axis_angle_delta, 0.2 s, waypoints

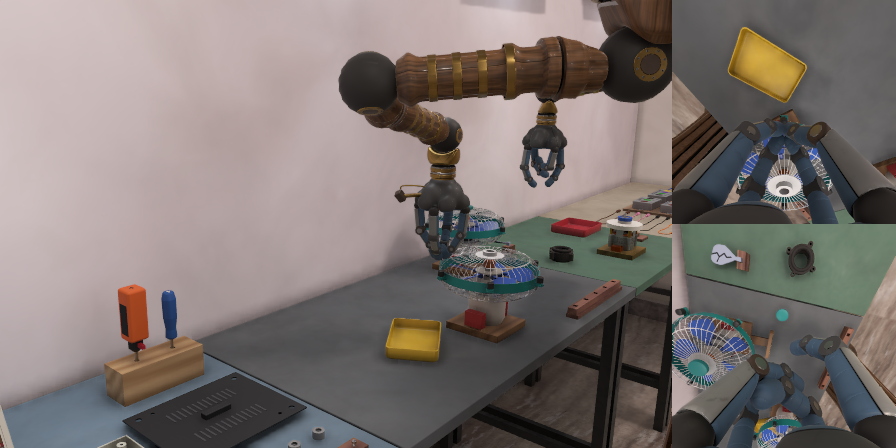R 580 -522 298, 1 0 -100, -84 54 -1, 0, tips 0 22 145, 25 0 179, 0 -24 105, -25 0 179. L 532 120 215, 0 0 -100, 97 26 0, 3, tips 0 11 180, 13 0 180, 0 -12 179, -13 0 180. Base. Camera -298 1415 653, 65 -72 -24, -74 -67 0

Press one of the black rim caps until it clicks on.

right position: 0.0 0.0 0.0; thumb: 0.0 0.8 -1.2; index: 0.0 0.0 0.0; middle: 0.0 -0.2 0.7; ring: 0.0 0.0 0.0
left position: 0.0 0.0 0.0; gripper: 0.0; thumb: 0.0 -0.1 -0.1; index: -0.5 0.0 -0.2; middle: 0.0 0.2 -0.1; ring: 0.5 0.0 -0.2
base: 0.0 0.0 0.0
